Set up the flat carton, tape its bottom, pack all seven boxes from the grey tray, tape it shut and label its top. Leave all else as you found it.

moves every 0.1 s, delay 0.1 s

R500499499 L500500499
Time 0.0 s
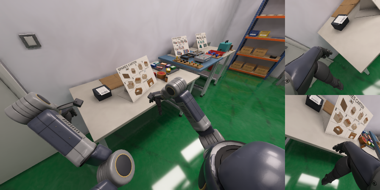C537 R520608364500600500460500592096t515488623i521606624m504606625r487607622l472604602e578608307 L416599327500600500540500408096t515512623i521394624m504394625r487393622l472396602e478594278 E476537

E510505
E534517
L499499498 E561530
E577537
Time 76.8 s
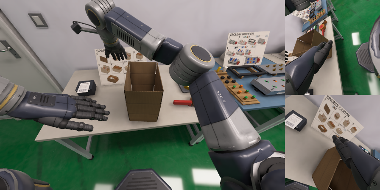C547 R465569360501597476495524597029t555604574i527643597m505653602r482645598l460623585e534537314 L448569282488599494410486458030t555396575i527357597m505346602r482353595l460377585e372559251 E497547

R502499498 L503499498
hold
hold
hold
Rt501500500r500501498
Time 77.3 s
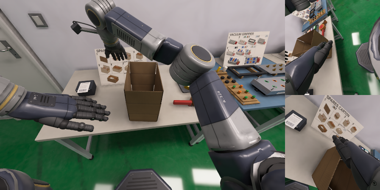C547 R465569360501597476495524597029t555604574i527643597m505653602r482645598l460623585e534537314 L448569281488599494410486458030t555396575i527357597m505346602r482353595l460377585e372558251 E497547

Rt519487505i499498502m500499502
Rt530457520i497493506m500496503r501499500l501501500
Rt518423535i495489508m499485506r503494503l504501499
Rt479401536i496489507m499480505r504492504l507502499
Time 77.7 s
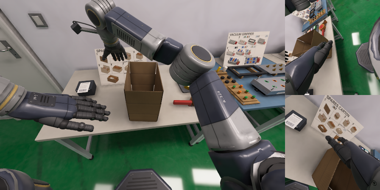C547 R465569360501597476495524597050t579579587i525638601m505650605r483643601l461623585e534537314 L448569281488599494410486458030t555396575i527357597m505346602r482353595l460377585e372558251 E497547

Rt437403515m500487501r504488504l507502498
Rt439435498m500495499r502493501l505501499
Rt463467490m500497500
Rt486487492
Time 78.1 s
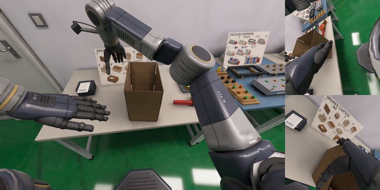C547 R465569360501597476495524597096t523471612i522630606m504633608r487631605l468625584e534537314 L448569281488599494410486458030t555396575i527357597m505346602r482353595l460377585e372558251 E497547

Rt499495495l501501499
Rt496498497
R501498499t498499499 L501498498
R501492499t498500499e499493500 L501493498e500494500
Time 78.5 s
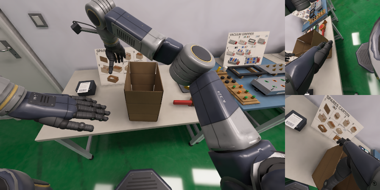C547 R465569360501597476495524597096t516464607i522630606m504630608r487631604l469625583e534537314 L448569281488599494410486458030t555396575i527357597m505346602r482353595l460377585e372558251 E497547

R501484498e499485500 L501485499e500486500
R501480498e499480500 L501480499e500481501
R502481499e499481500 L501481499e500482501
R502486499e499486500 L501486499e500487501
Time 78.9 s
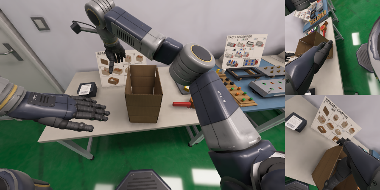C547 R465568360501597476495524597096t515464606i522630606m504630608r487631604l469625583e534538314 L448569281488599494410486458030t555396575i527357597m505346602r482353595l460377585e372560251 E497547

hold
R501499499
L501499499
hold
